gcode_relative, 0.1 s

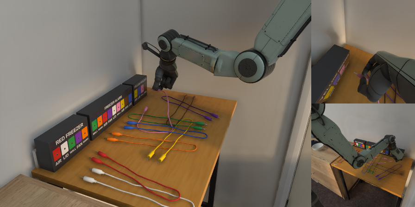R 659 -173 50, 25 29 -92, 3 -96 -29, 0, tips 22 43 128, 25 67 131, 8 54 75, -13 52 68. Camera 131 798 494, 44 -80 -41, -88 -48 0

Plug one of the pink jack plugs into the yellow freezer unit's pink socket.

G91 G1 X5.1 Y1.7 Z-0.6 A0.5 B-0.2 C0.8 S0.1
